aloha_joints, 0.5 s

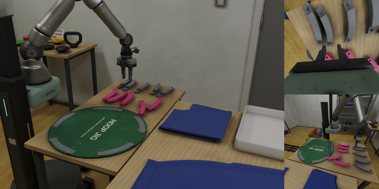R joints 45 36 -4 107 4 37 -41, 373 -373 72, 0 0 -100, -18 -98 0, 37. Torso joints 491. Camera -1066 -1135 685, 83 38 -41, 42 -91 0
[0.787, 0.627, -0.070, 1.868, 0.064, 0.651, -0.709, 0.33, 0.491]

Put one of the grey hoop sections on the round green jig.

[0.762, 0.678, -0.069, 1.833, 0.070, 0.635, -0.678, 0.33, 0.491]
